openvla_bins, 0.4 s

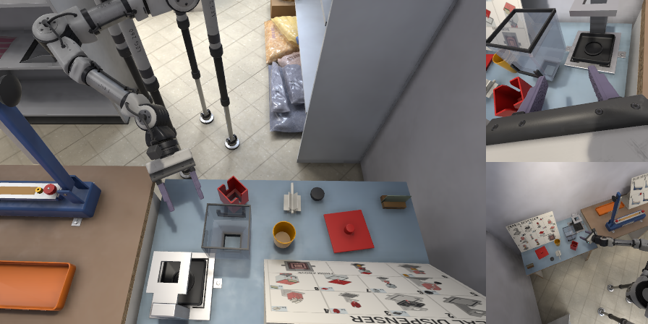R -144 97 716, 37 93 3, -92 37 -17, 67. Base. Camera 1525, -5 -51 -86

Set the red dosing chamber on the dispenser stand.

166 79 147 136 98 91 155 128 128 128
